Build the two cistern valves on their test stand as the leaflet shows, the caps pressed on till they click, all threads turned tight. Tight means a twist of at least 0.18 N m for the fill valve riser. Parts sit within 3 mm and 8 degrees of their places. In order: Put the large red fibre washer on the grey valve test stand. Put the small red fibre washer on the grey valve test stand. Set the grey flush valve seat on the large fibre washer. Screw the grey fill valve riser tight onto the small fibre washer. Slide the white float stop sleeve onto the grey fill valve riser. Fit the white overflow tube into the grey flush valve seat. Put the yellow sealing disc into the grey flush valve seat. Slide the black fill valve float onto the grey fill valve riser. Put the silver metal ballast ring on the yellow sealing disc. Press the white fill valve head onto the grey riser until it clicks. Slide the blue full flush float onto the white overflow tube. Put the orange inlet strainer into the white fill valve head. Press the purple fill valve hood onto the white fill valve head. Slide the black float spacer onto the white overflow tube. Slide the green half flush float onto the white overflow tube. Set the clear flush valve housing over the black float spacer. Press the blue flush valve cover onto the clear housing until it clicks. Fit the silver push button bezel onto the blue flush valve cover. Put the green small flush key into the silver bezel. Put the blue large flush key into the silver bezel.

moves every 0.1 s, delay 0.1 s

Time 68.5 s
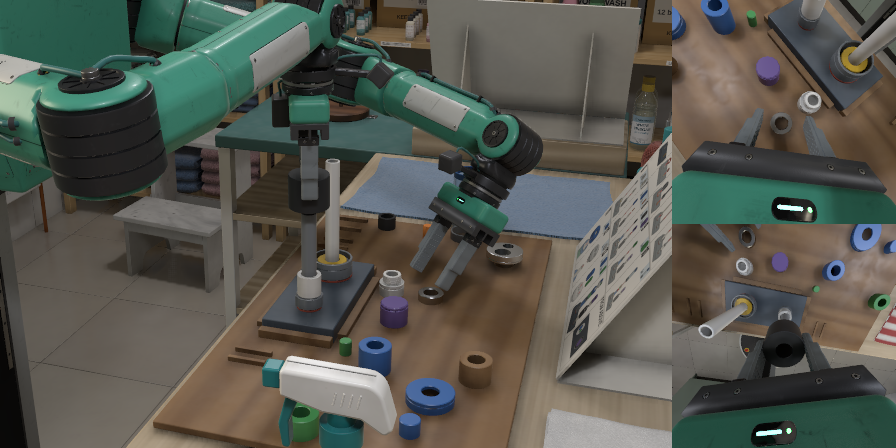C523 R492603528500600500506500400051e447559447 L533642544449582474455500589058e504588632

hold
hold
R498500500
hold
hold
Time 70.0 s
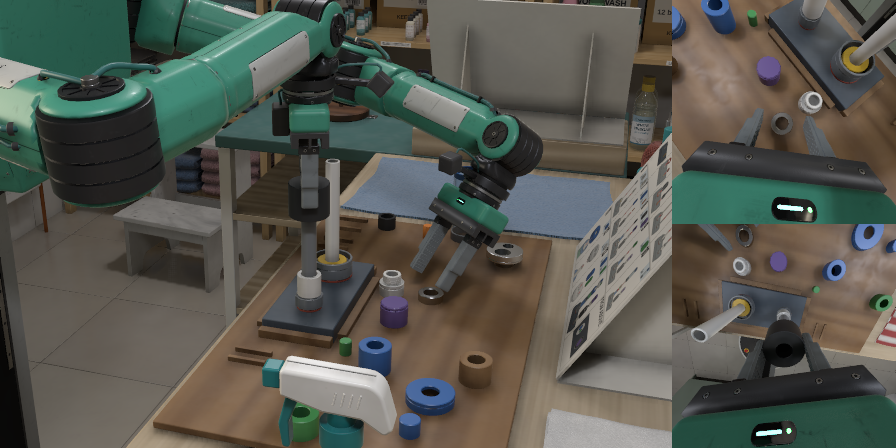C523 R492606527500600500506500400051e447560447 L533642544449582474455500589058e504588632

hold
R498504500 L499505501500501500494
R498512500 L499511501501501501500
R499524500 L499514501
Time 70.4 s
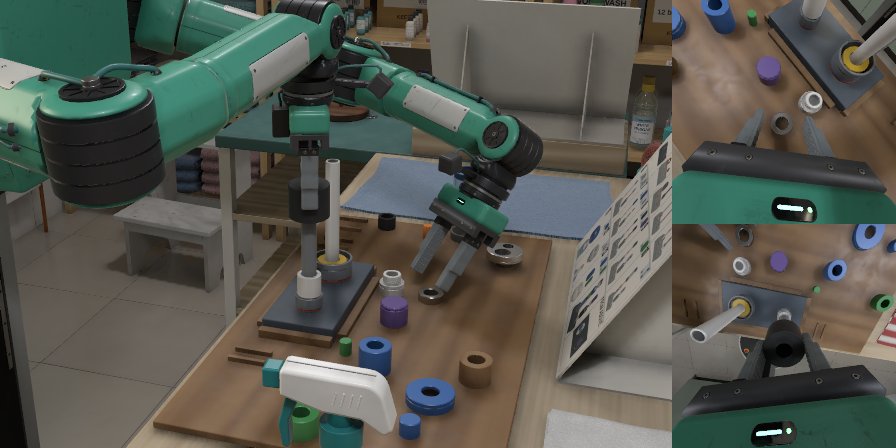C523 R492608527500600500506500400051e447562446 L533644544448582475456500590052e504589630

R500533500 L499512500
R499536501 L499507501
R498533501
R498524501
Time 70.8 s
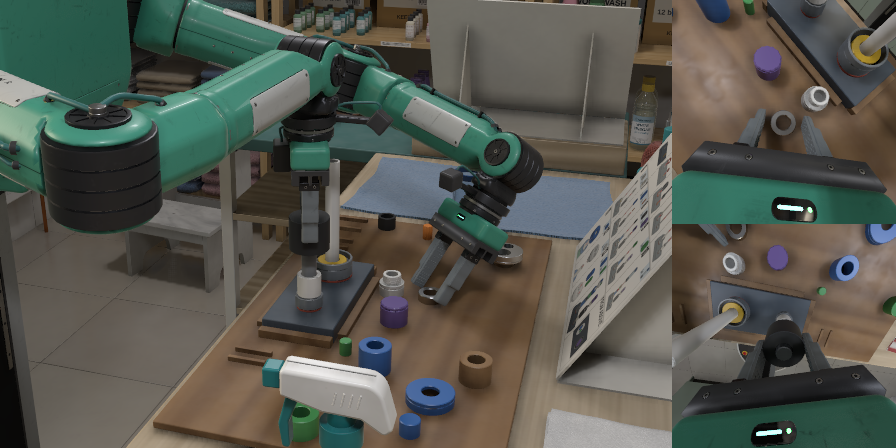C523 R492619527500600500506500400051e446568446 L533648544448582475456499590052e503591629

R499515500
hold
R499501500
hold
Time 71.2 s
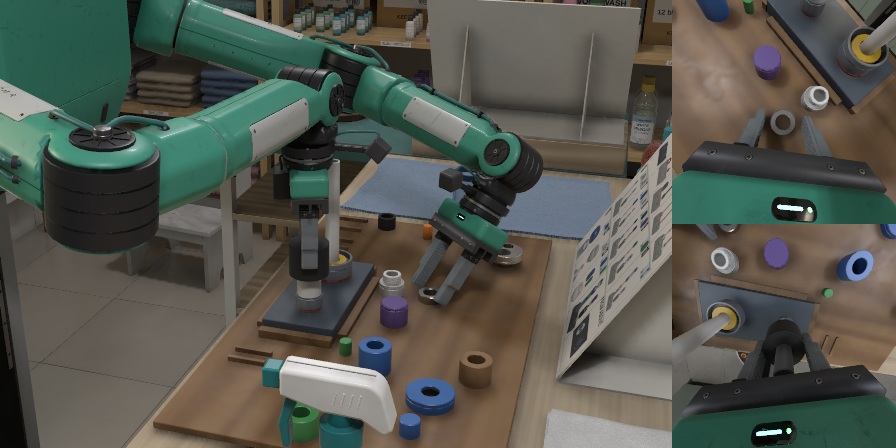C523 R492627527500600500507500400051e446572446 L533648544448582475456499590052e503591630

hold
R499499501500500500519 L499499500500500500460
L499499500500500500460
L498499500500500500463
hold
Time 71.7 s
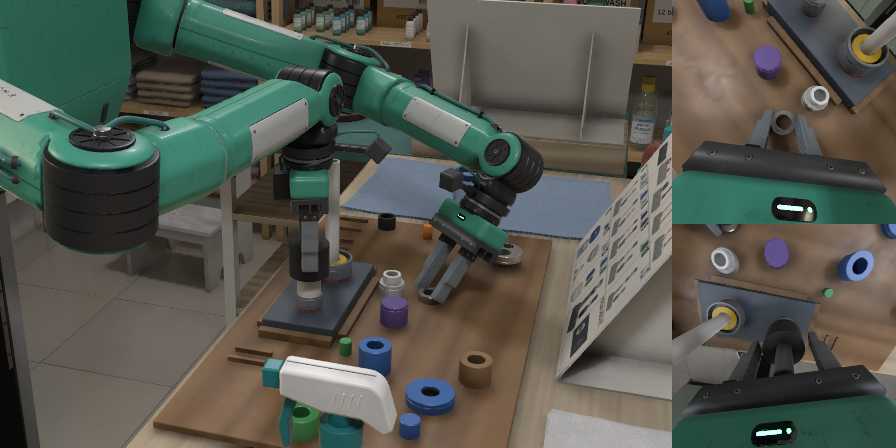C523 R492627527500600500506500400070e446572446 L533648544448582475456499590034e503591629

R499494500 L499493501
R499486500 L499483501
R500472499500499499500 L497467502
R501457497500496498500 L492450503499499499500
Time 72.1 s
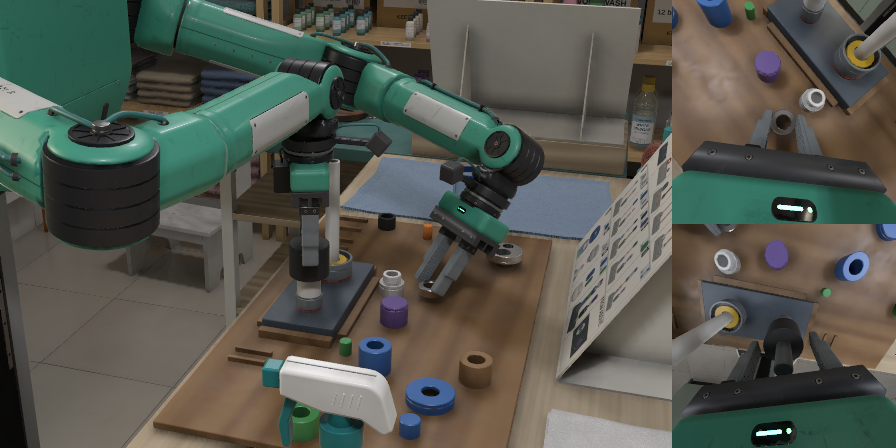C523 R492623527500600500507500400070e446570446 L533644544448582475456499590034e504590630

R505453491500490495500 L485438504e507474518
R512463483502481491500 L477435506500499500500
R517479476503475488500e478493478 L470438507500499501500
R518494473505472486500e473503476 L465442508500499501500
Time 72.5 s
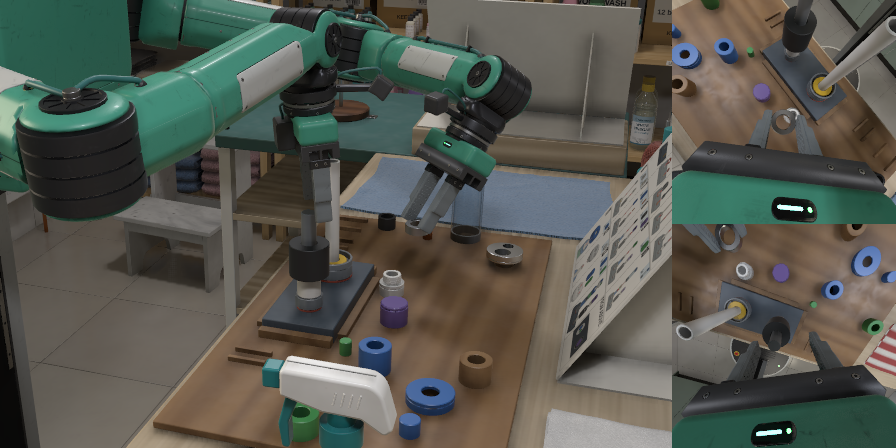C523 R496607522510599503526500403070e443562443 L526619546449582474454500589034e506580639

R518505474506471486500 L459446509500498501500
R518512475507471487500 L454450511500498501500
R517515476509472488500 L453460512499498501500
R516521476510472489500 L456476512499498501500
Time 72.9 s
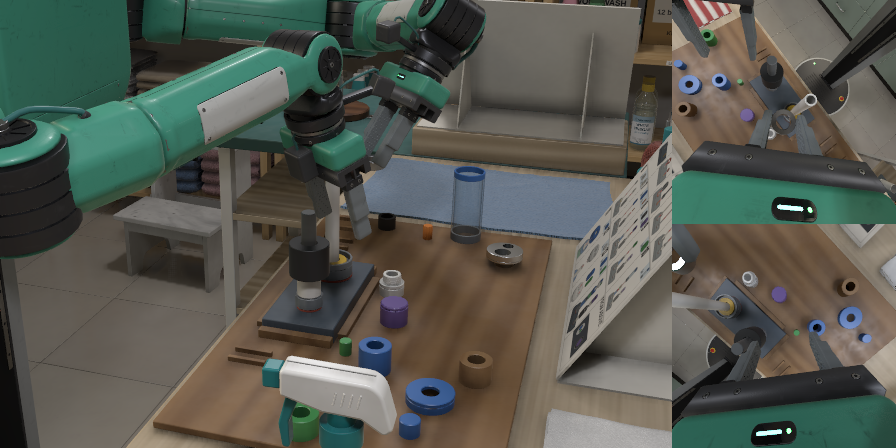C523 R504610511523595519563500422070e431566432 L510597549450582472452500588034e506573649

R516527476511471490500 L467494509
R516533476512471491500 L482508505e498503507
R513537479511474493500 L494512502
R510541483509480494500
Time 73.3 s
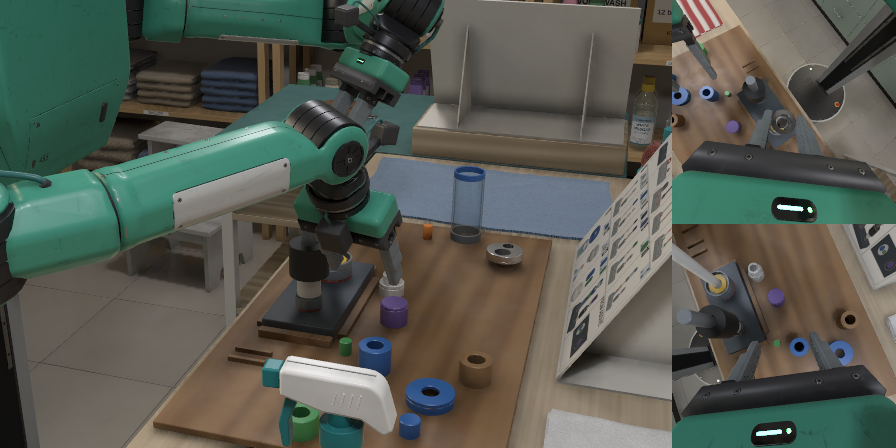C523 R511622501522587545589501454070e421577427 L498596552450582471450500587034e504572656

R506536490506486496500 L499501501
R501526496503493498500
R499513500 L498499501
R499505501
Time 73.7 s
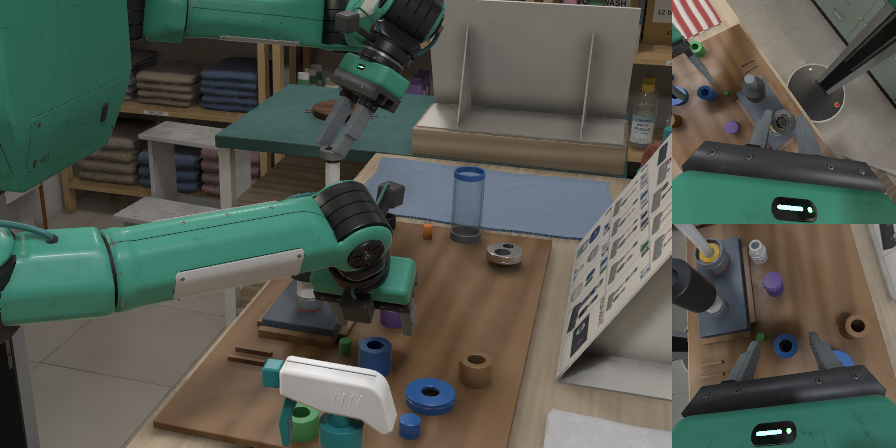C523 R513636497517582555595500470070e419586428 L498597552450582471450500587034e504573657

hold
hold
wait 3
R499498502
hold
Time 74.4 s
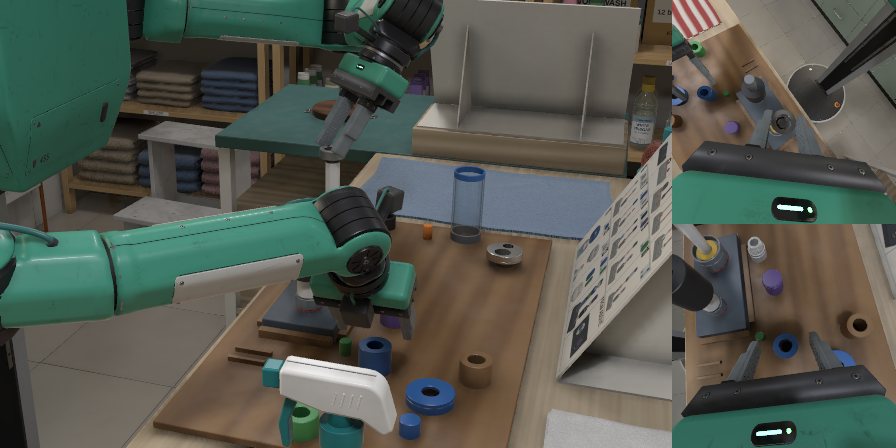C523 R513637497517582554595500470070e419587429 L498597552450582471450500587034e504573657

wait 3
L500500501
L500502501
L500504501
L499504501
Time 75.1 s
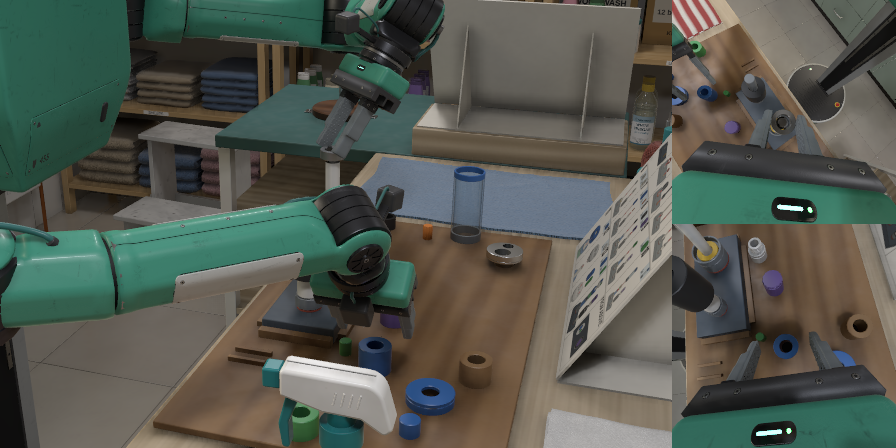C523 R513636497517582554595500470070e419587429 L498598552450582471451500587034e504573657

L499504501
L499503500
hold
L499500501
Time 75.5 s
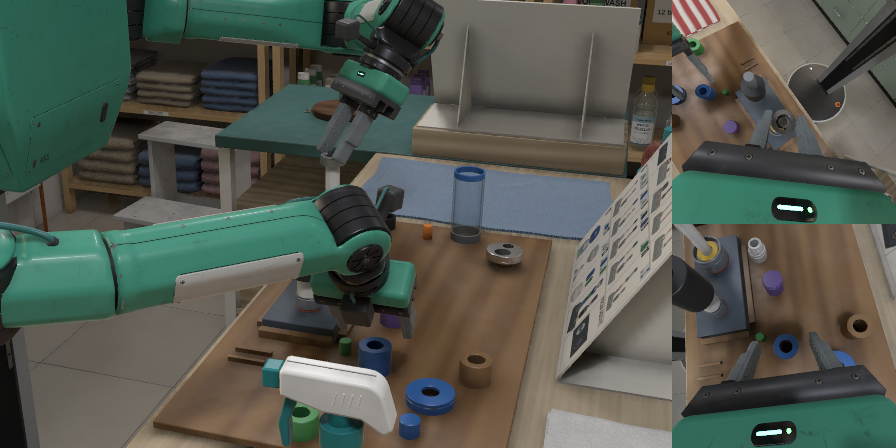C523 R513636497517582554595500470070e419587429 L499600552450582471450500587034e504574657

hold
hold
L499504501
L499511501
L499522501
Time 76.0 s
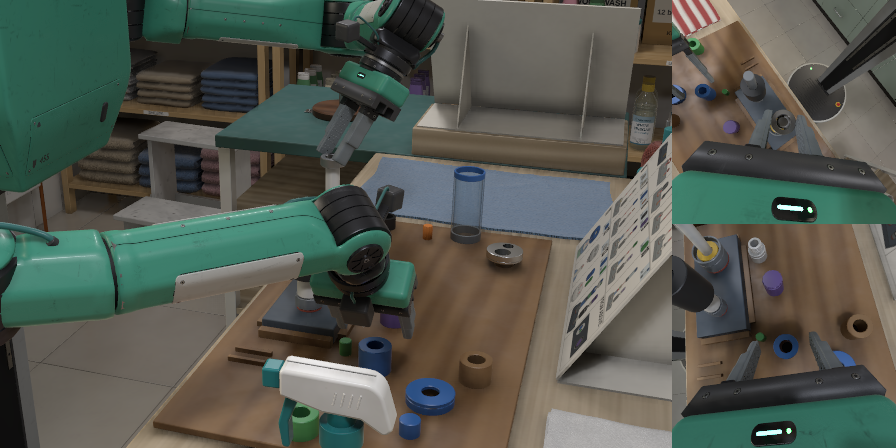C523 R513636497517582554595500470070e419587429 L499601552450582471450500587034e504574657

L499530501
L499537501
L499539501
L499540500
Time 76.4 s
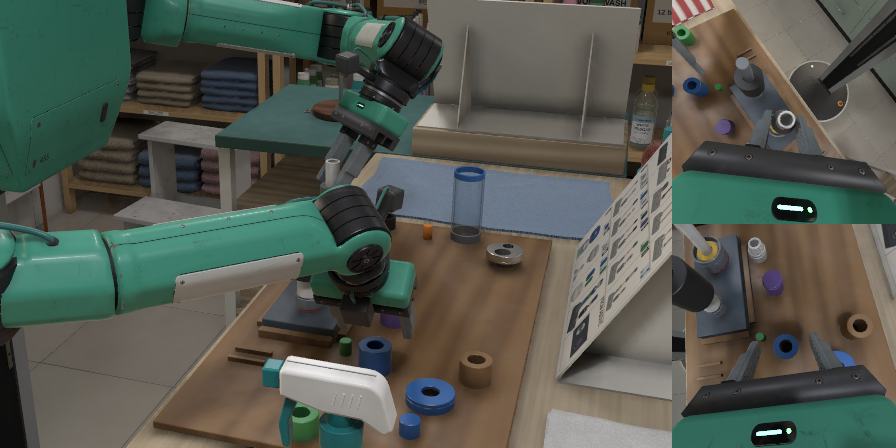C523 R513636497517582554595500470070e419587429 L499613552450582471451500587034e503580658

L499540500
L499536501
L499530501e497511499
L499521501
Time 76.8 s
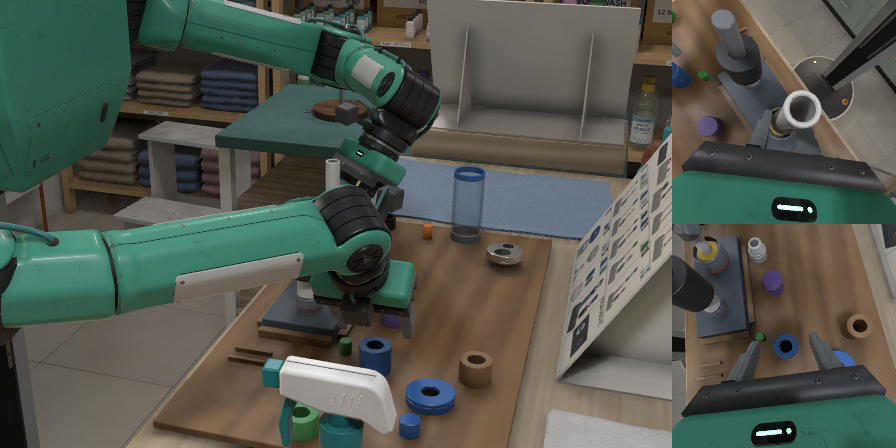C523 R513636497517582554595500470070e419587429 L498630552450582471451500587034e501589658

L499512501
L499505500
hold
hold
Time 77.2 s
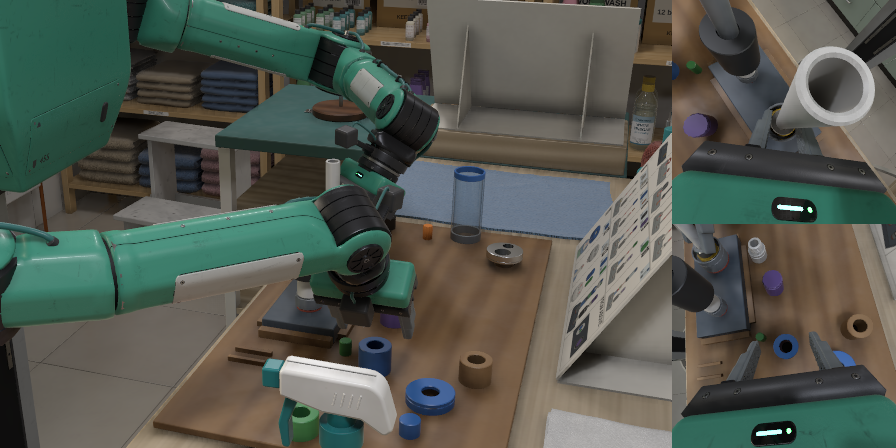C523 R513636497517582554595500470070e419587429 L499636552450582471450500587034e500591658

L499499501
hold
hold
hold
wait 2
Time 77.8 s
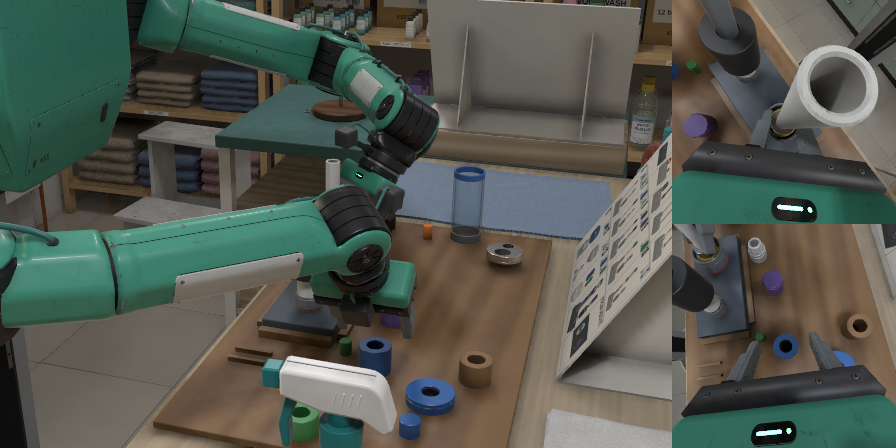C523 R513636497517582554595500470070e419587429 L499636552450582471450500587034e500591658

L499499501500500500518
hold
hold
hold
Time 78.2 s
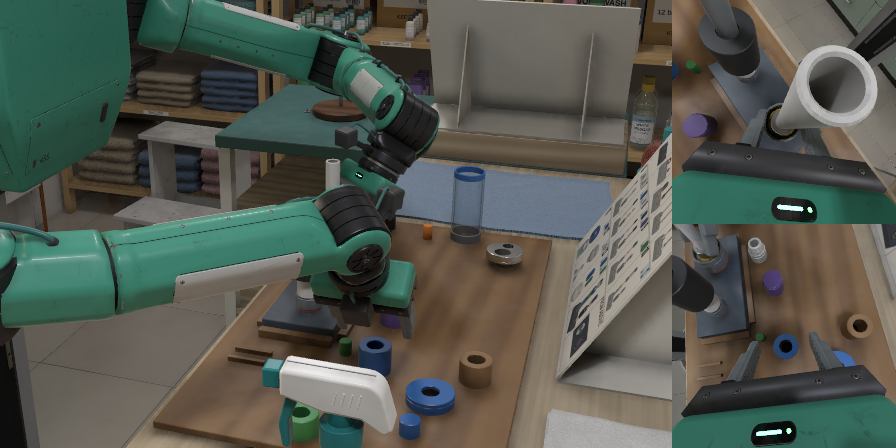C523 R513636497517582554595500470070e419587429 L498636552450582471450500587052e500591658

hold
L499492500
L499482501
L500465501501504498500
L501449502502510495500
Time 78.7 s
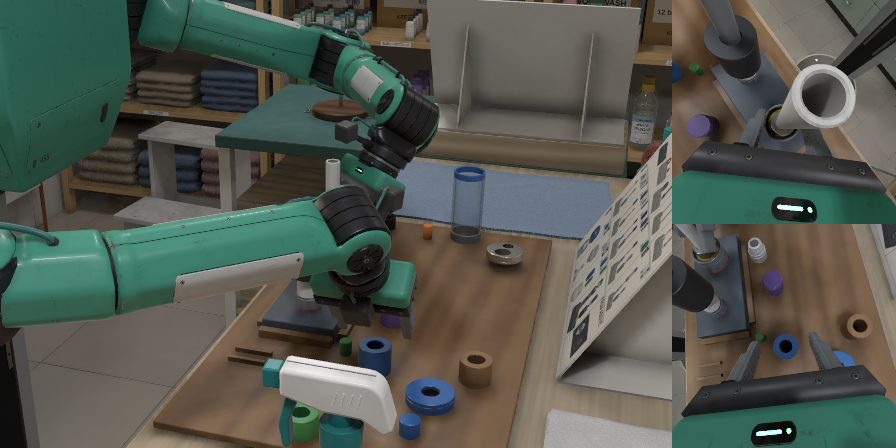C523 R513636497517582554595500470070e419587429 L498633552450582471450500587052e500589658

L503443502503518492500
L504449503504526490500
L506459503503531488500e511465469
L507469503502533487500e508469471
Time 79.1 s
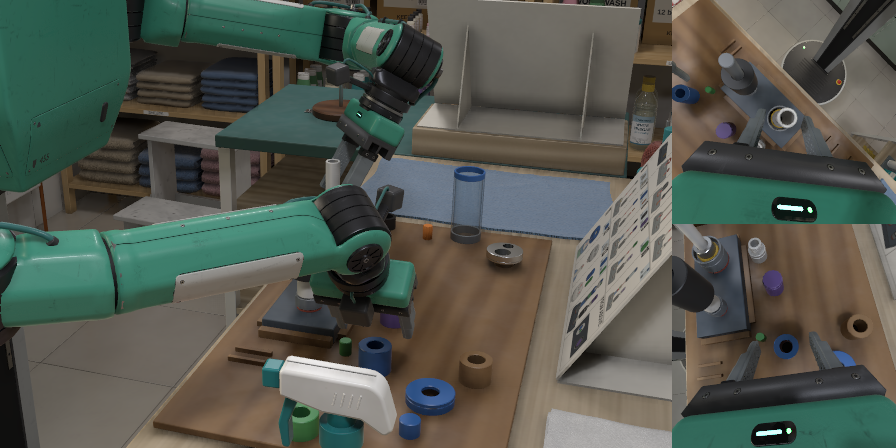C523 R513636497517582554595500470070e419587429 L500612553454588486473501596052e505577651

L508477503500533488500e505467479
Re502498501 L508482502499533489500e503456484
L508486502498533490500e501458488
Re503502501 L508489501497534490500e500472490
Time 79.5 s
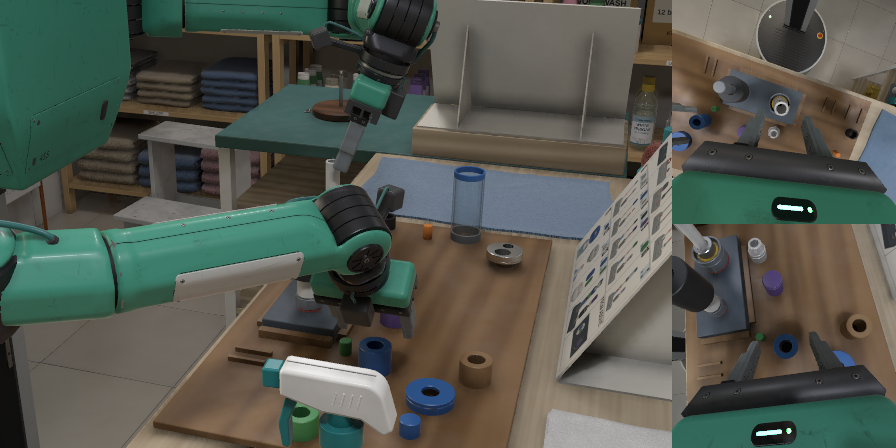C523 R513636497517582554595500470070e419586429 L503601554468595506521501598052e508561642

L508490500496534492500e499476493
L508492500495534493500e499481496
L507497500495534494500e499491499
R499499501 L507498499495535495500
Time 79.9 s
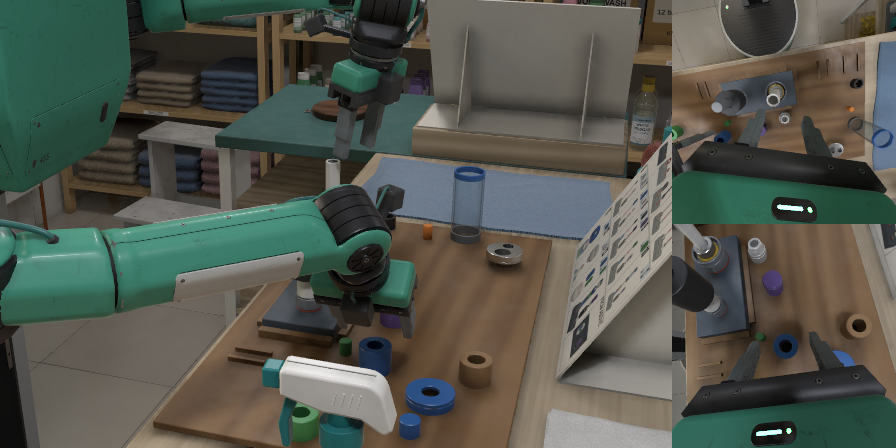C523 R513636497517582554595500470070e419586428 L507598553485598512565500576052e507550640

L507498499495535497500
L507500499495535498500
L507502498495535498500
L506503498495535499500
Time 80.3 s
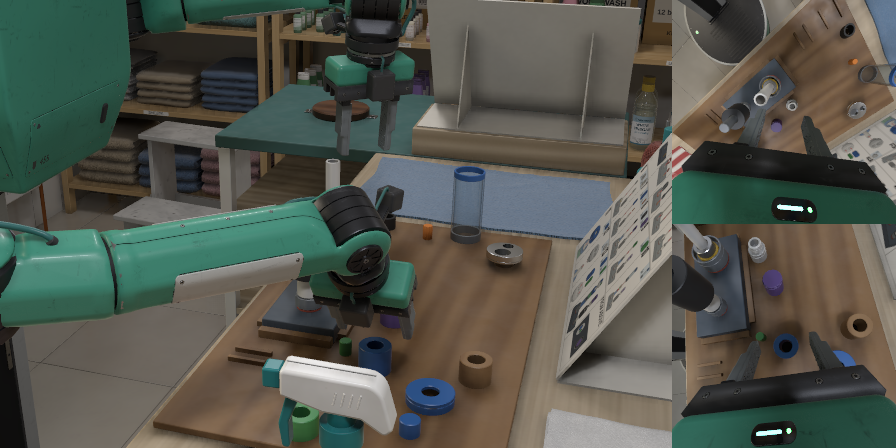C523 R513636497517582554595500470070e419587428 L510597552496599510594501535052e507550640

L506505499496535500500e500504504
L506506499497535500500
L505507499497535500500
L505509498497535500500
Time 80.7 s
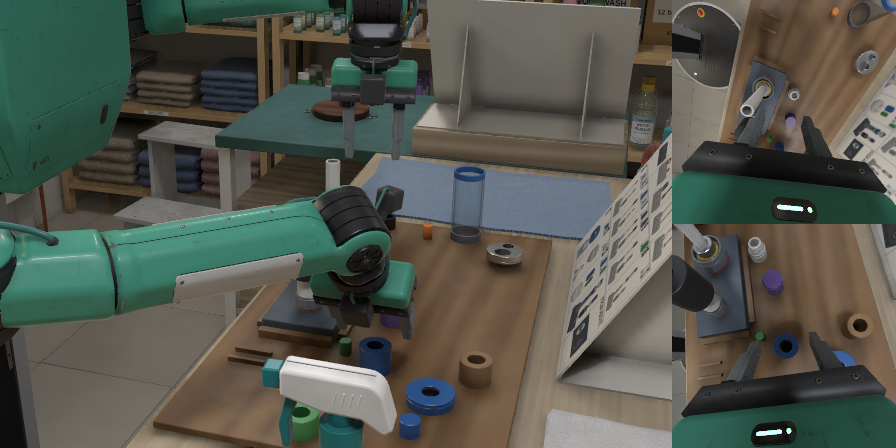C523 R513636497517582554595500470070e419587428 L513599551500600505599501484052e507552642

L505511499498535501500
L505513499499535501500
L505515499499535500500e501509499
Re503500502 L505517499499535500500e500508499
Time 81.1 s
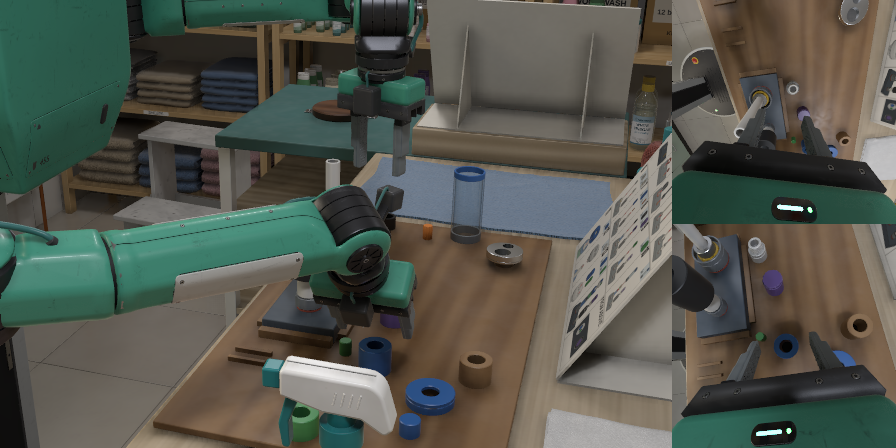C523 R513636497517582554595500470070e419587428 L516604550500600502578501438052e507557642

L505519499499535500500e501511498
L505523499500535501500e501513497
L506525498500535501500
L505532499500535500500
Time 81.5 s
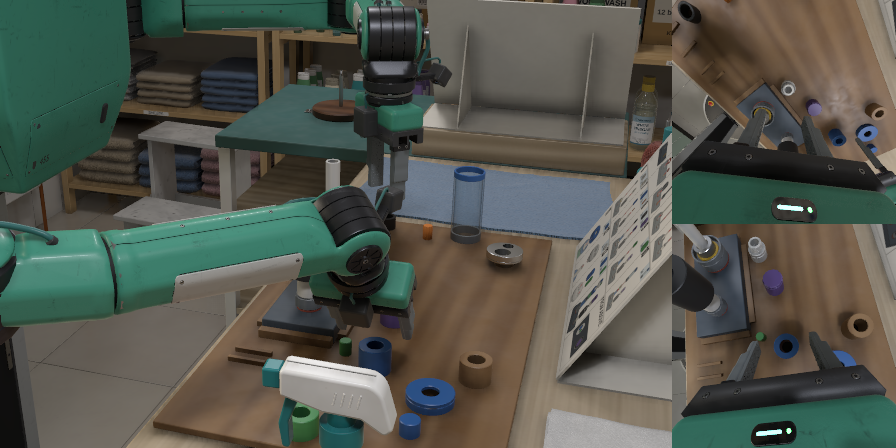C523 R513636497517582554595500470070e419587428 L519613550500600501538500408052e508561642

L504539500499532500500e499527497
L503546500499527500500
L502543500499518500500
L501532501500508499500
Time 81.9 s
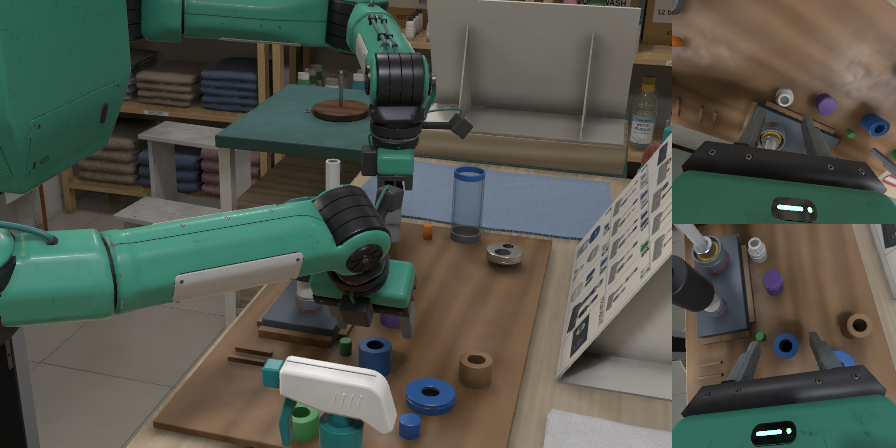C523 R513636497517582554595500470070e419587428 L521629549499600500493500400052e507570641

L499517501500502499500
hold
L499500501
hold
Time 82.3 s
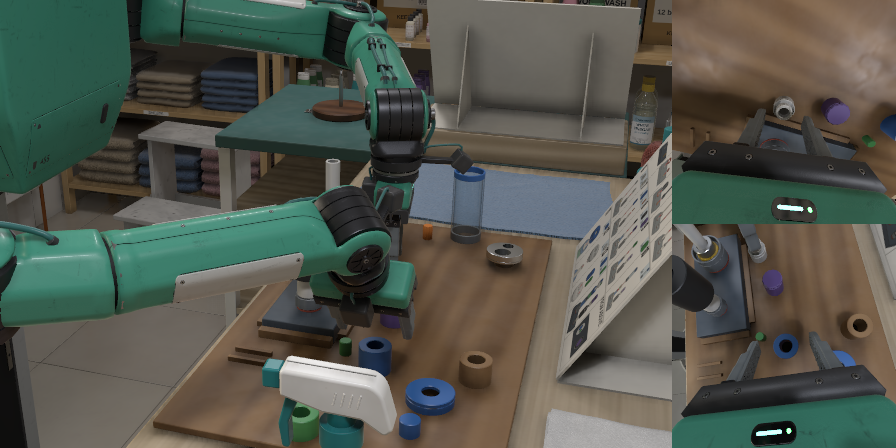C523 R513636497517582554595500470070e419587428 L521638549500600500486500401052e507575641

hold
L499502501
L499507500
L499514500
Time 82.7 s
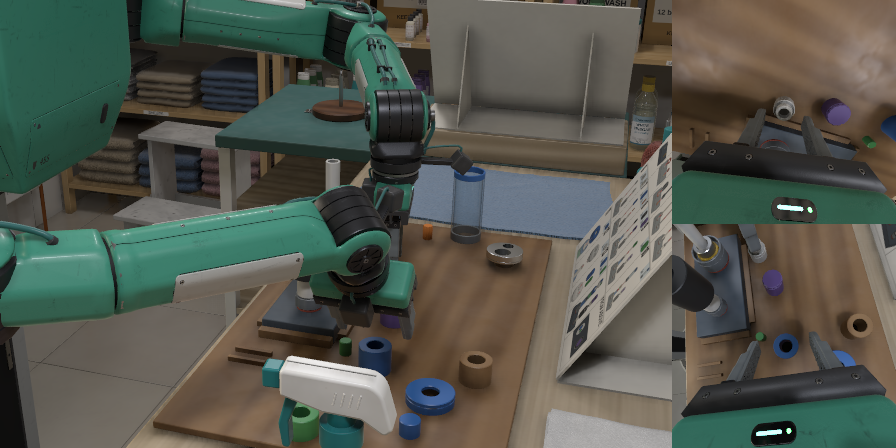C523 R513636497517582554595500470070e419587428 L521639549500600500486500401052e507575641

L500520501
L500520501
L499515501
L499507501
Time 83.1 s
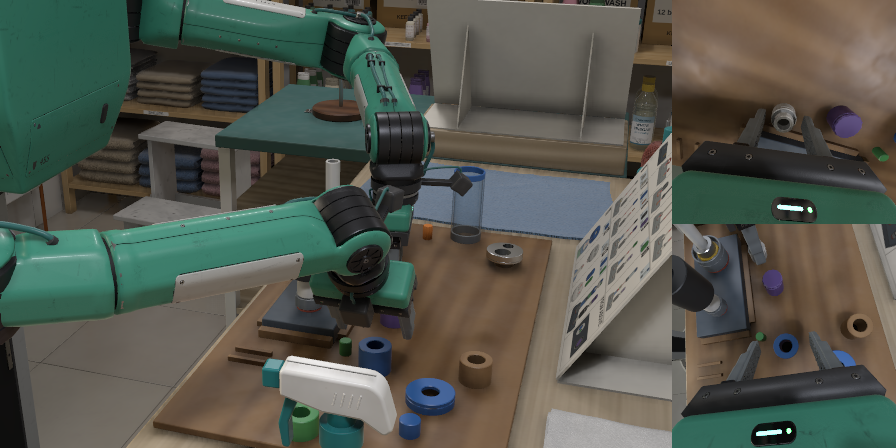C523 R513636497517582554595500470070e419587428 L521647549500600500486500401052e506579640

L499502501
hold
hold
L499499501499500500460
L499499501499500500460
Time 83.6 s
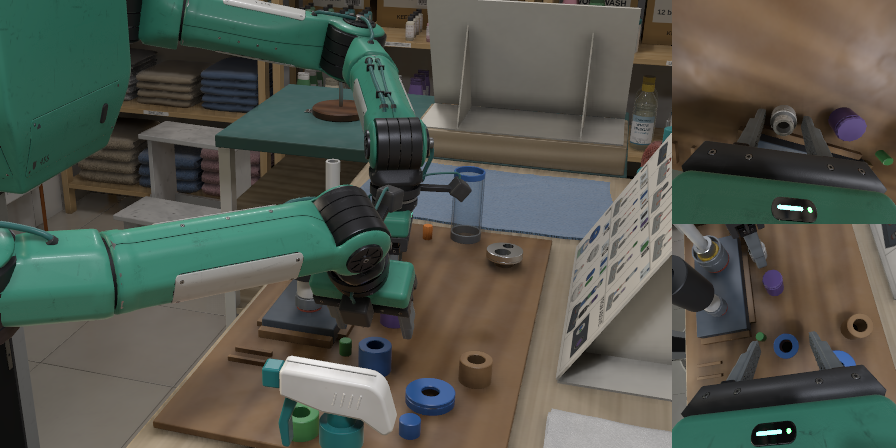C523 R513636497517582554595500470070e419587428 L521649549500600500486500401052e506580640

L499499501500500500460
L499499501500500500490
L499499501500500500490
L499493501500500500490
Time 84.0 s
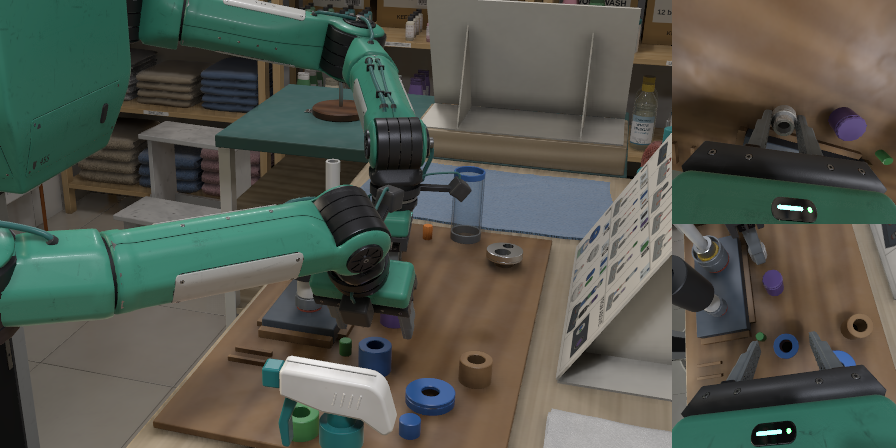C523 R513636497517582554595500470070e419587428 L521649549500600500486500401035e506581640

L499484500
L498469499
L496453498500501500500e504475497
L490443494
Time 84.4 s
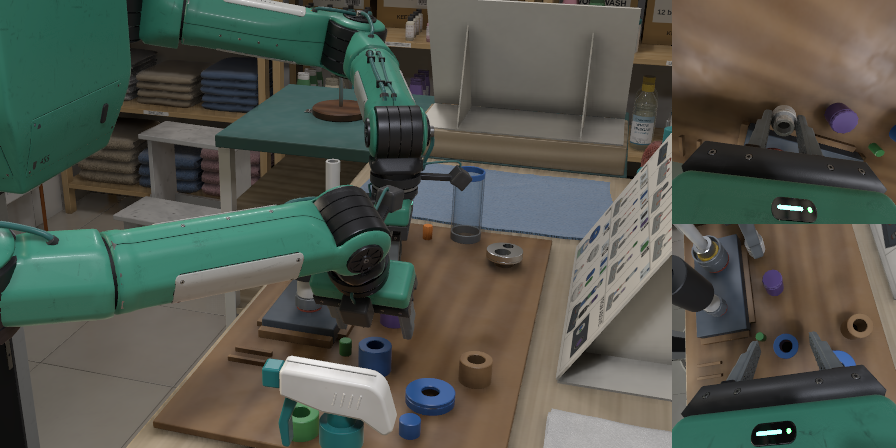C523 R513636497517582554595500470070e419587428 L521642548500600500486500401035e506578641

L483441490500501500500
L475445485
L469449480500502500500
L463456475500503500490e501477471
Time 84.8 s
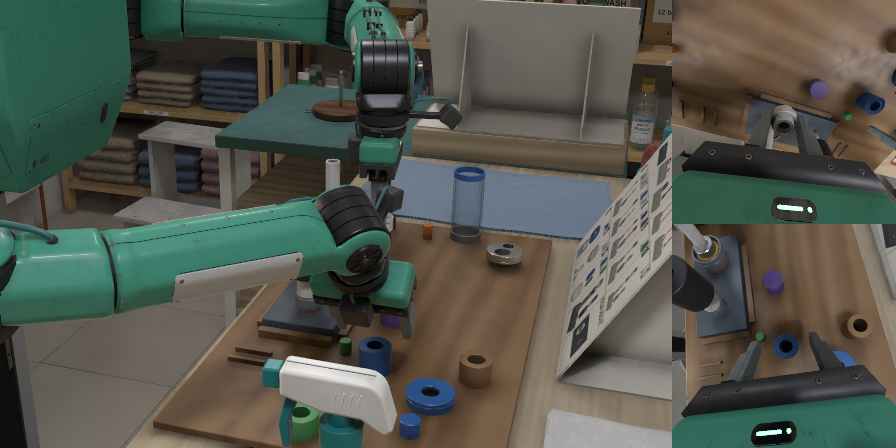C523 R513636497517582554595500470070e419587428 L515619544500600499484499401035e508566637

L458463472501503500490
L459475472500502501490
L462490475500502501500
L474502484
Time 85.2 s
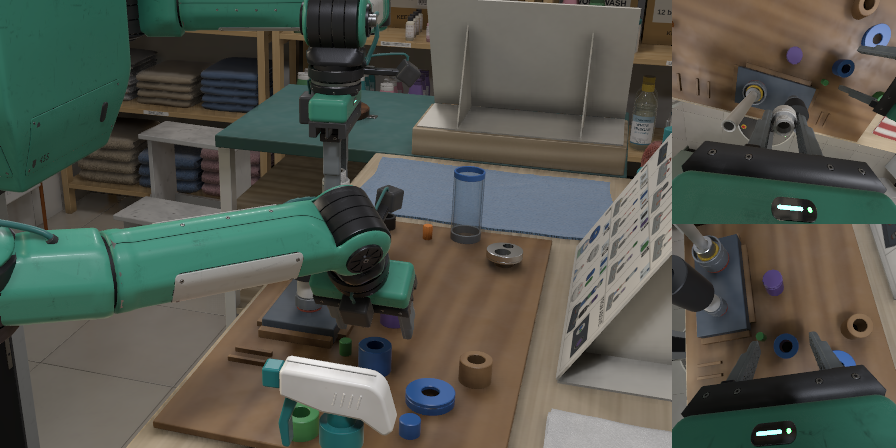C523 R513636497517582554595500470070e419586428 L499603532500600500481500402035e508558625

L487510493500501500500
L497511500
hold
hold
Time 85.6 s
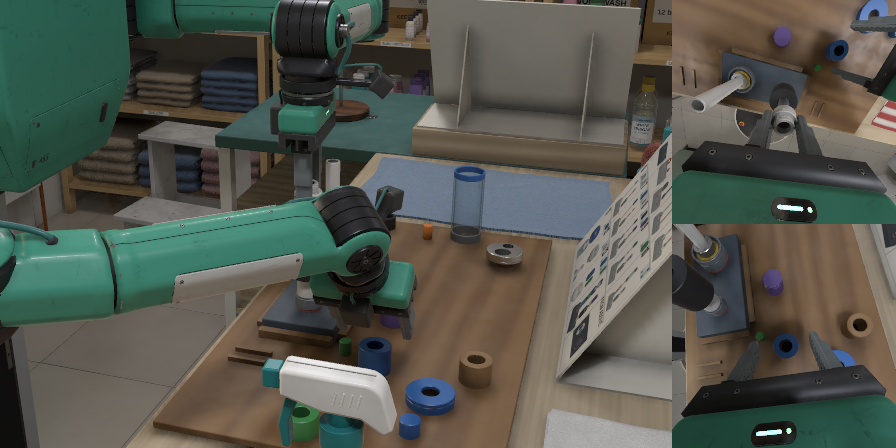C523 R513636497517582554595500470070e419586428 L492606527500600500479500402035e507560619

L499499501
hold
L499500501
hold
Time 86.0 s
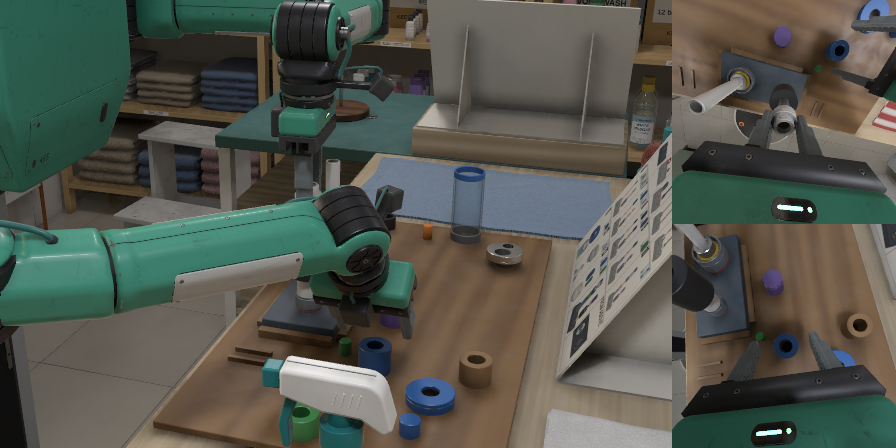C523 R513636497517582554595500470070e419586428 L492607527500600500479500402035e507560619

L499501501
L499502501
L499503501
L499503502
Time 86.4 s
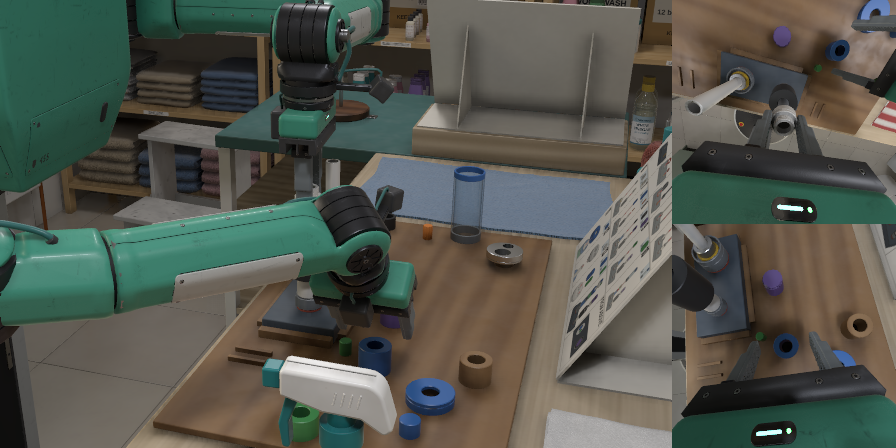C523 R513636497517582554595500470070e419586428 L492607527500600500479500402035e507560619

L499503502
L499503502
L499503501
hold
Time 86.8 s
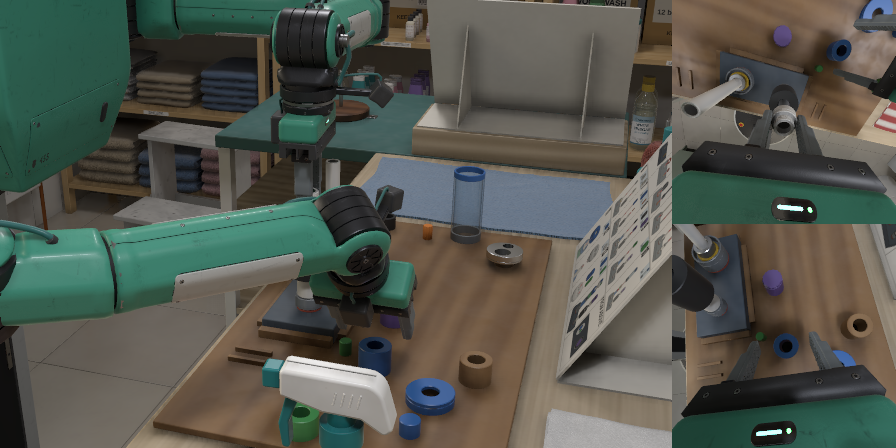C523 R513636497517582554595500470070e419586428 L492609527500600500479500402035e507561619

hold
R499500501500500500487
R499504501 L499504501
R499509501 L499507501
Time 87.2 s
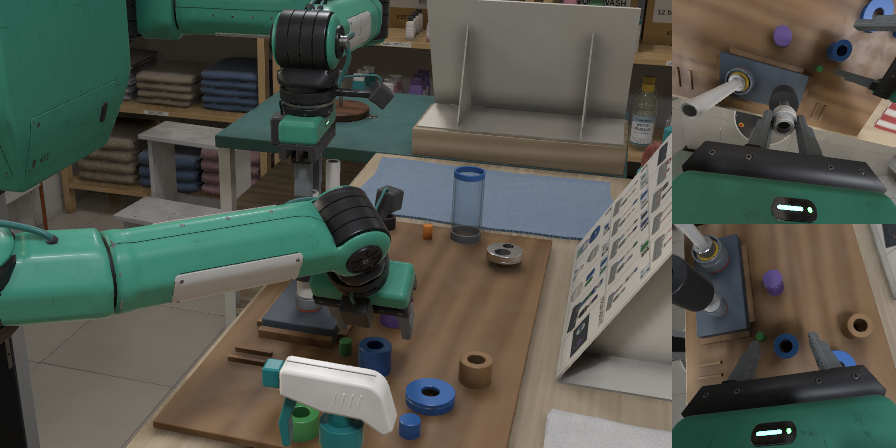C523 R513637497517582554595500470059e419586428 L492609527500600500479500402035e507561619

R500516501 L499510501
R500520501 L499510501
R500518501 L499512501
R500512501 L499514501
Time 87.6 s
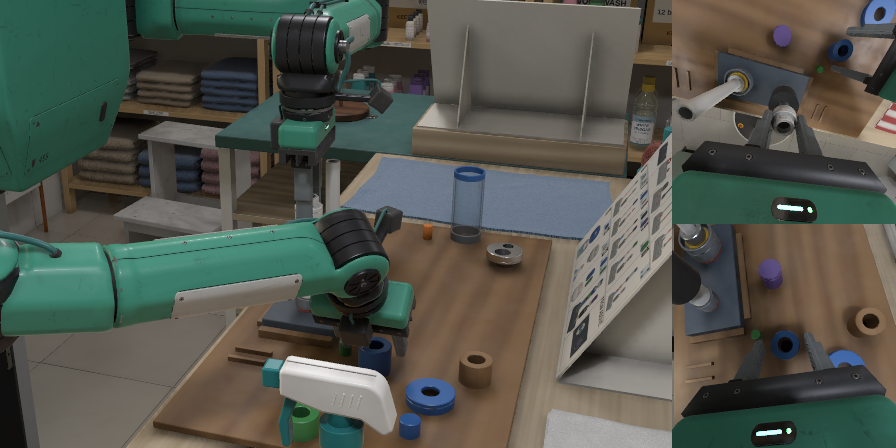C523 R513644497517582554595500470057e419589429 L492611527500600500479500402035e507562619

R500505501 L499511501
hold
L499507501e500502500
L499504501e500500500
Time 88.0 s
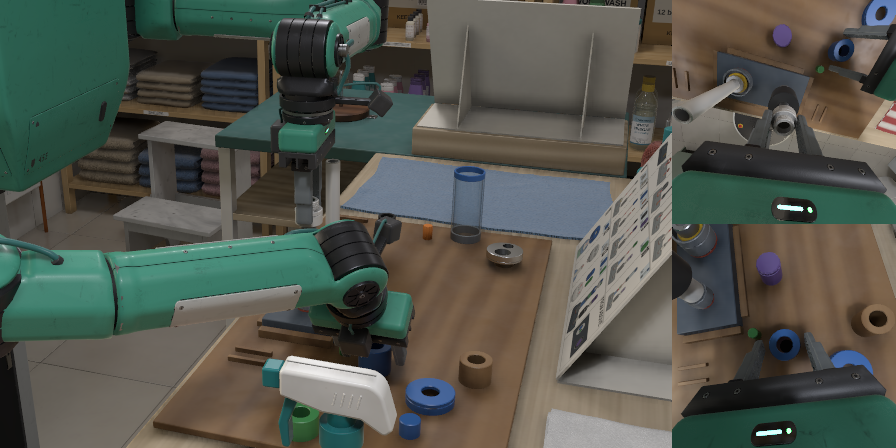C523 R513646497517582554595500470057e419591430 L492612527500600500479500402035e507563619

R500499500 L499501501
L499500501
hold
hold
R499499501500500500460 L499500501499500500517
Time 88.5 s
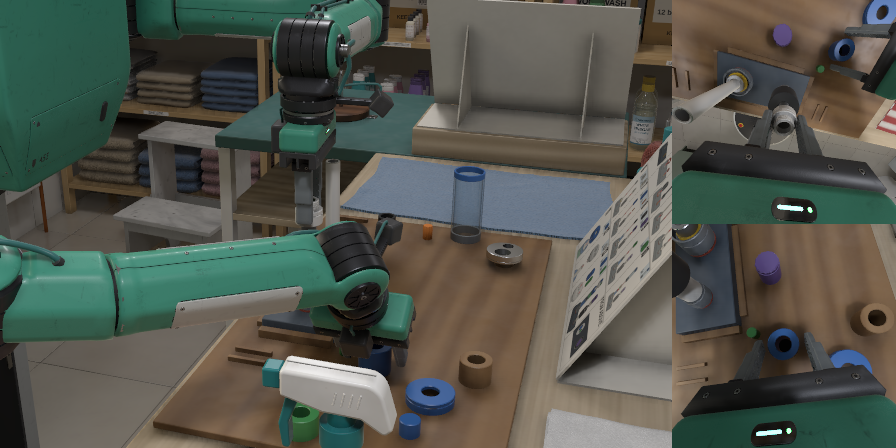C523 R513646497517582554595500470057e419591430 L492612527500600500479500402035e507562619

R499499501500500500460 L499499501
R499499501500500500460 L499499501
R499499501500500500490
R499494502500500500490 L499494501
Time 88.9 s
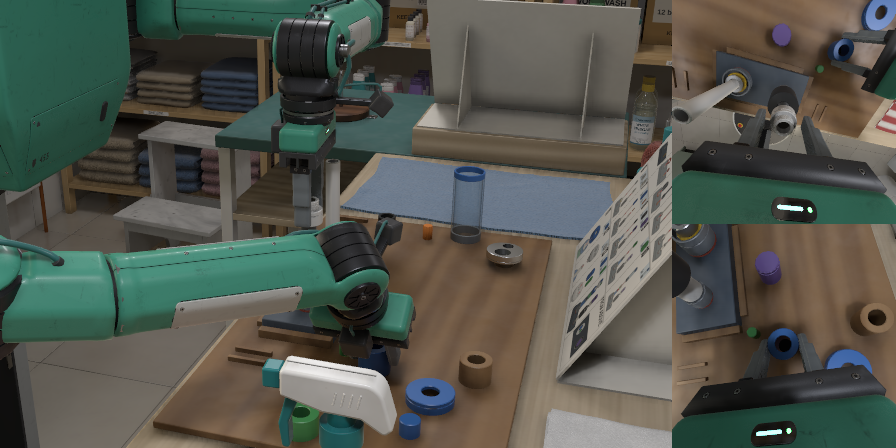C523 R513646497517582555595500470040e418590430 L492612527500600500479499402052e507562619

R499484503499501500490 L499485501
R498470511500505500500 L502474505
R495458524500512500500 L506464512500499500500
R492451536500519500500 L515466526500498500500
